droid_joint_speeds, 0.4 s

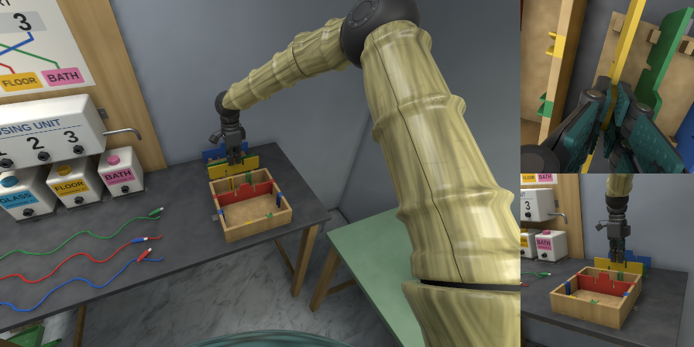R joints 118 8 36 80 -45 -54 -60, 856 -21 879, 0 -1 -100, 98 21 0, 5. Torso joints 605. Camera 133 -13 1460, 73 -11 -67, -15 -99 0

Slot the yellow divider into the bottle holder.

[0.22, 0.05, 0.04, 0.09, 0.09, -0.14, 0.17, 1.00, -0.001]
